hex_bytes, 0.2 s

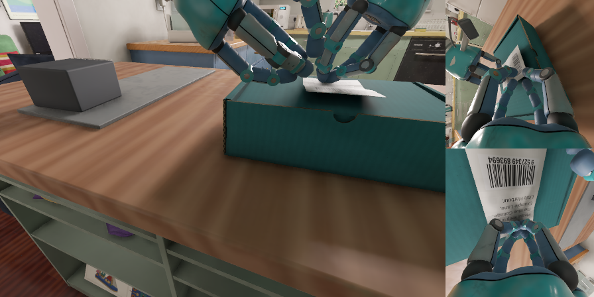R 150 62 305, -42 90 14, -39 -32 86, 0, tips 0 -5 119, 4 0 122, 0 6 121, -4 0 121. L 76 31 223, 83 55 4, -10 22 -97, 16, tips 0 15 123, 14 0 123, 0 -15 124, -14 0 123. Base. Head 20 31. Camera 988, 0 52 85, 100 0 0

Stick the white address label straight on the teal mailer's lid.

800800800800800800FFF8008008008008008008008008008008008007277A479981464484FDE0800800800800800800800800800800800800800800800800800
